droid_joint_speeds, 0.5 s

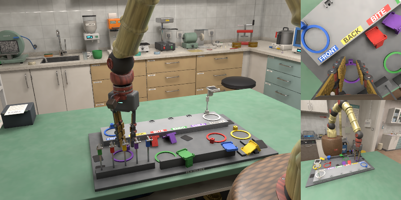R joints -10 33 31 80 -1 36 57, 644 111 49, 0 -1 -100, -72 -69 1, 30. Torso joints 357. Base. Camera -114 394 483, 84 -42 -34, -46 -89 -3

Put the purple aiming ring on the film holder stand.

[-0.01, 0.03, 0.01, -0.02, -0.02, -0.03, 0.02, 0.93, 0.000, 0.000, 0.000, 0.000]
